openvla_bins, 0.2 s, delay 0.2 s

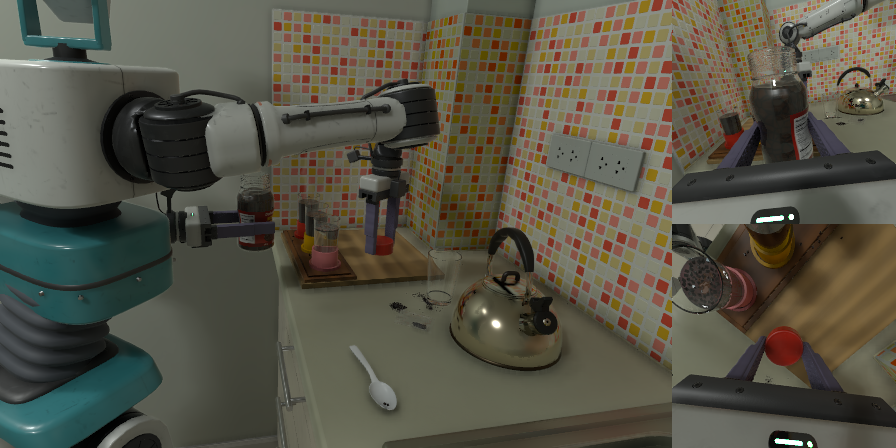R 102 47 1021, -4 95 32, 65 -21 73, 64. L -154 -6 968, 95 -6 32, 32 31 -89, 76. Base. Camera 437, 5 -95 -32

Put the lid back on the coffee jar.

110 103 121 131 81 112 108 128 128 128 128 128 128 132 128 128 128
